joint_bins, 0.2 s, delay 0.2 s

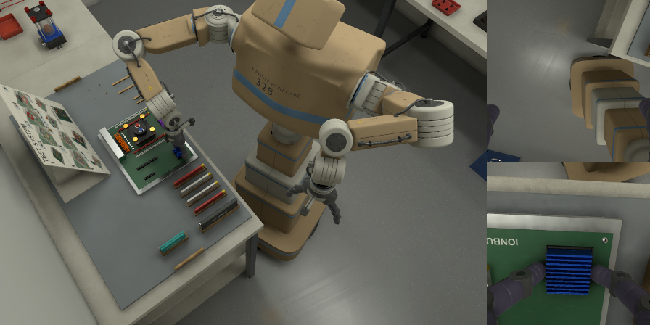R joints 89 46 -118 116 -63 -14 87, 307 -305 50, 1 1 -100, 34 94 1, 40, tips 0 -29 145, 0 27 146. L joints 143 28 -124 105 -73 42 -111, 369 255 360, 0 0 -100, 0 -100 0, 126, tips 0 75 146, 0 -74 147. Torso joints 554. Base. Camera 811 318 1388, -39 -26 -88, -54 84 0

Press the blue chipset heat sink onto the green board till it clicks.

129 129 128 129 127 129 128 94 128 128 128 128 128 128 128 128 128 128 128 128 128 255 128 128 128 128 128 128 128 128 128 128
